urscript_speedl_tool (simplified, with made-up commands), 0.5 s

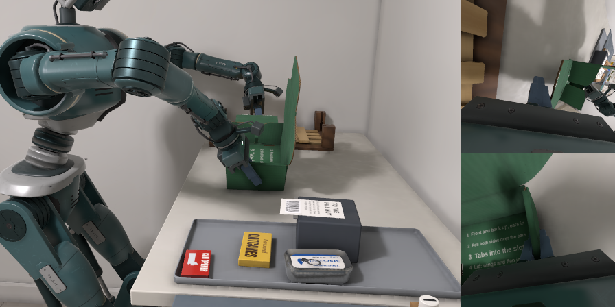R 71 374 1072, 55 81 22, -5 30 -95, 9. L 103 324 1432, 14 75 -64, -4 -64 -76, 0. Base. Camera 410, 0 28 96, 100 -2 0

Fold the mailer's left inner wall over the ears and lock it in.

right: speedl(in_tool([-0.002, -0.016, 0.004, -0.43, 0.00, -0.27]), a=5)
right: rq_move(240)
left: speedl(in_tool([-0.002, 0.106, 0.010, 0.06, 0.00, 0.01]), a=5)
left: rq_move(254)
set_base([0.000, 0.000, 0.000])
